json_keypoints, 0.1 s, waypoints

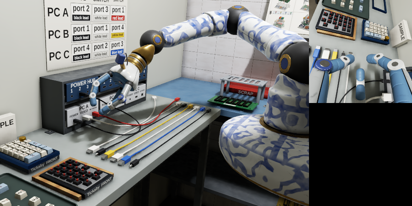R 510 248 115, 14 73 -67, 97 -25 -7, 28, tips 0 -22 147, 19 11 147, -18 10 147. Base. Camera -35 862 383, 50 -82 -29, -84 -54 6
{"arm": {"points": [493.1, 160.8, 196.0, 487.2, 253.9, 116.9, 533.2, 241.9, 113.7], "thumb": [0.0, -22.0, 146.8], "index": [19.2, 11.2, 146.8], "middle": [-18.5, 10.5, 146.8]}, "base": [0.0, 0.0, 0.000]}

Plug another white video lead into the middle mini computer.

{"arm": {"points": [496.6, 168.2, 189.9, 483.6, 256.1, 105.8, 530.6, 251.6, 107.1], "thumb": [0.0, -22.1, 146.8], "index": [18.2, 10.3, 146.2], "middle": [-18.4, 10.6, 146.3]}, "base": [0.2, -0.2, 0.000]}
